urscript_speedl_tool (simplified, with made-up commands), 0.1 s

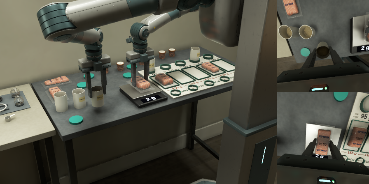R 2 698 1421, 0 100 0, 87 0 50, 55. L -189 666 1254, 0 100 0, 88 0 48, 54. Base. Camera 761, -1 47 88, 100 1 0

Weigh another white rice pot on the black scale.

right: speedl(in_tool([0.016, 0.206, -0.055, 0.00, 0.00, 0.00]), a=5)
right: rq_move(196)
left: speedl(in_tool([0.049, 0.227, -0.040, 0.00, 0.00, 0.00]), a=5)
left: rq_move(163)
set_base([0.000, 0.000, 0.00])
